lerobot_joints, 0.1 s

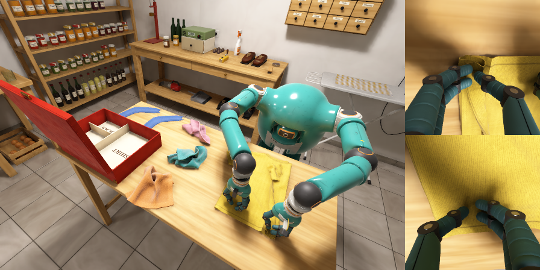R joints 127 36 -89 49 106 -86 -50, 666 -80 18, 0 2 -100, 1 100 2, 10, tips 0 -14 145, 12 13 147, -12 13 146. L joints 123 37 -82 45 -76 85 -55, 684 77 21, 2 -15 -99, -1 -99 15, 1, tips 0 11 145, 12 -8 146, -12 -8 146. Torso joints 332. Base. Camera 1116 -7 714, -68 -37 -63, -51 86 5
{"right_j1.pos": 126.6, "right_j2.pos": 36.3, "right_j3.pos": -89.4, "right_j4.pos": 49.4, "right_j5.pos": 105.5, "right_j6.pos": -85.9, "right_j7.pos": -49.8, "right_grip.pos": 8, "right_thumb_x.pos": 0.0, "right_thumb_y.pos": -14.3, "right_thumb_z.pos": 145.3, "right_index_x.pos": 11.5, "right_index_y.pos": 12.7, "right_index_z.pos": 146.7, "right_middle_x.pos": -11.5, "right_middle_y.pos": 13.4, "right_middle_z.pos": 146.4, "left_j1.pos": 123.3, "left_j2.pos": 36.7, "left_j3.pos": -81.9, "left_j4.pos": 45.0, "left_j5.pos": -75.8, "left_j6.pos": 84.6, "left_j7.pos": -55.3, "left_grip.pos": 1, "left_thumb_x.pos": 0.0, "left_thumb_y.pos": 10.6, "left_thumb_z.pos": 145.3, "left_index_x.pos": 11.5, "left_index_y.pos": -7.9, "left_index_z.pos": 145.7, "left_middle_x.pos": -11.5, "left_middle_y.pos": -7.5, "left_middle_z.pos": 145.7, "t1.pos": 332.2, "forward.pos": 0.0, "left.pos": 0.0, "turn_left.pos": 0.0}

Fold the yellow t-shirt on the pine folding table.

{"right_j1.pos": 126.2, "right_j2.pos": 36.1, "right_j3.pos": -89.5, "right_j4.pos": 49.1, "right_j5.pos": 105.5, "right_j6.pos": -85.8, "right_j7.pos": -50.0, "right_grip.pos": 9, "right_thumb_x.pos": 0.0, "right_thumb_y.pos": -14.6, "right_thumb_z.pos": 145.4, "right_index_x.pos": 11.5, "right_index_y.pos": 14.1, "right_index_z.pos": 147.0, "right_middle_x.pos": -11.5, "right_middle_y.pos": 13.2, "right_middle_z.pos": 146.8, "left_j1.pos": 122.9, "left_j2.pos": 37.5, "left_j3.pos": -82.1, "left_j4.pos": 45.5, "left_j5.pos": -76.0, "left_j6.pos": 84.8, "left_j7.pos": -55.6, "left_grip.pos": 4, "left_thumb_x.pos": 0.0, "left_thumb_y.pos": 10.0, "left_thumb_z.pos": 145.4, "left_index_x.pos": 11.5, "left_index_y.pos": -11.7, "left_index_z.pos": 147.6, "left_middle_x.pos": -11.5, "left_middle_y.pos": -11.0, "left_middle_z.pos": 147.7, "t1.pos": 331.9, "forward.pos": 0.0, "left.pos": 0.0, "turn_left.pos": 0.0}
